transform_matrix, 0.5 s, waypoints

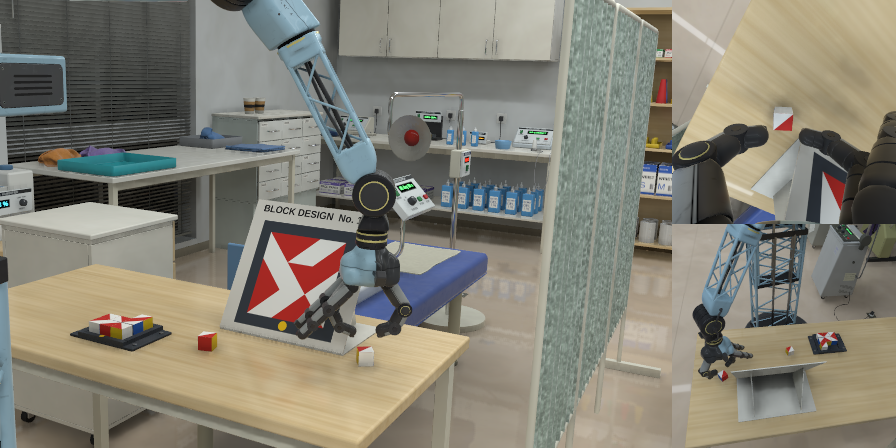R 551 -503 61, -1 2 -100, -35 94 2, 37, tips 0 -31 158, 30 125 157, 0 29 160, -30 125 157. Camera -815 -767 559, 95 23 -20, 24 -97 3
matrix: -0.937 -0.349 -0.009 0.551 -0.350 0.937 0.016 -0.503 0.003 0.018 -1.000 0.061; gripper: 0.037; thumb: 0.000 -0.031 0.158; index: 0.030 0.125 0.157; middle: 0.000 0.029 0.160; ring: -0.030 0.125 0.157

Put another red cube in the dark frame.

matrix: -0.937 -0.350 -0.008 0.552 -0.350 0.937 0.015 -0.503 0.003 0.017 -1.000 0.033; gripper: 0.030; thumb: 0.000 -0.029 0.158; index: 0.030 0.124 0.157; middle: 0.000 0.026 0.160
